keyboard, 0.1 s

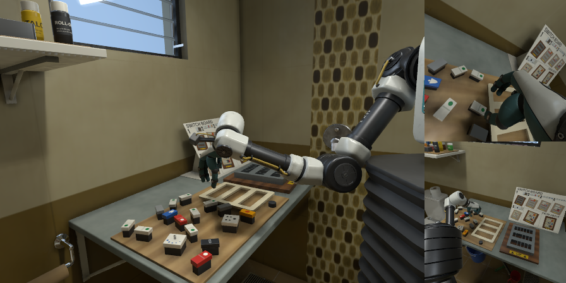R -20 278 791, -3 100 5, -46 -6 89, 43, tips 15 18 124, 24 76 125, 6 76 125, -10 40 66, -21 39 60. Base. Camera 393, -1 18 98, 100 4 0

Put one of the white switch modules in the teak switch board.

> f8
